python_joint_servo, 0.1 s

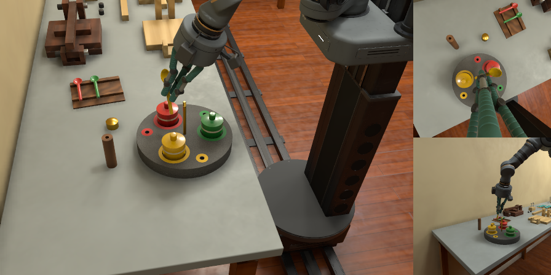R joints -40 5 30 103 -46 47 24, 592 253 1053, 36 -19 -91, 33 -89 32, 12. Torso joints 849. Base. Camera 677 1046 1647, -16 -72 -68, -98 19 3
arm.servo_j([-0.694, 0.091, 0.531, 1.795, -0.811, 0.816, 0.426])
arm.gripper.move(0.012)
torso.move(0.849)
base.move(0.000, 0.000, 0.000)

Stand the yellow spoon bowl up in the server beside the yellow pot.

arm.servo_j([-0.814, 0.053, 0.621, 1.708, -1.012, 1.010, 0.512])
arm.gripper.move(0.008)
